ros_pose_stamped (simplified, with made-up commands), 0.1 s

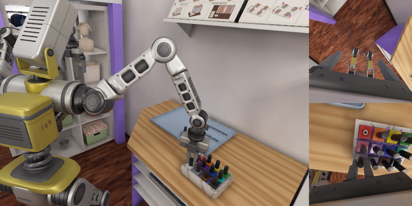R 121 -596 74, 0 -1 -100, -27 -96 1, 17. L 391 101 334, 0 0 -100, 0 -100 0, 110. Base. Camera -502 -529 628, 89 16 -43, 20 -98 5
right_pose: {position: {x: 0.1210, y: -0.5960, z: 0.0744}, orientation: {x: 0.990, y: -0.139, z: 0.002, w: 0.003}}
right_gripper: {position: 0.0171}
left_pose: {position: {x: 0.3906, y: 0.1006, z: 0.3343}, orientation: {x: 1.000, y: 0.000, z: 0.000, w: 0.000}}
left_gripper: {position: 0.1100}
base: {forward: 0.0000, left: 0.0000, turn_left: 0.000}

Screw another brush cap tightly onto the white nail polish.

right_pose: {position: {x: 0.1197, y: -0.5957, z: 0.0744}, orientation: {x: 0.940, y: -0.342, z: 0.002, w: -0.001}}
right_gripper: {position: 0.0102}
left_pose: {position: {x: 0.3903, y: 0.1007, z: 0.3344}, orientation: {x: 1.000, y: 0.000, z: 0.000, w: 0.000}}
